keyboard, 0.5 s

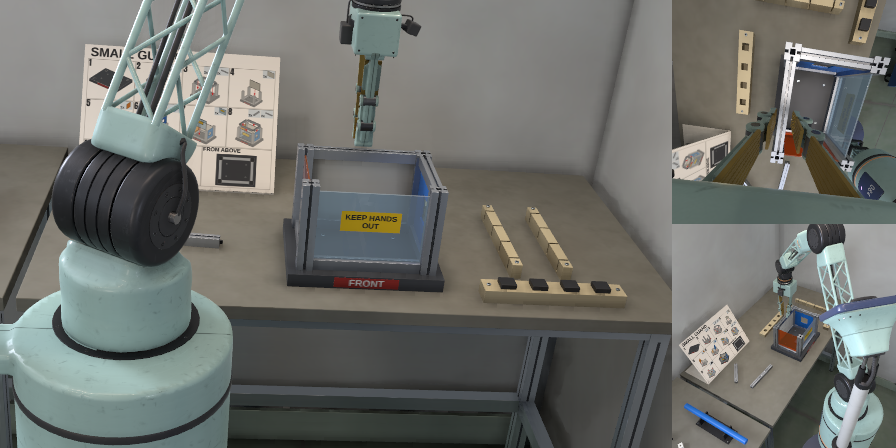R 113 652 1754, 1 100 0, 9 0 -100, 30. Base. Camera 888, 4 44 90, 100 -9 0

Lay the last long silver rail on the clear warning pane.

> a96 f1 s20 e1
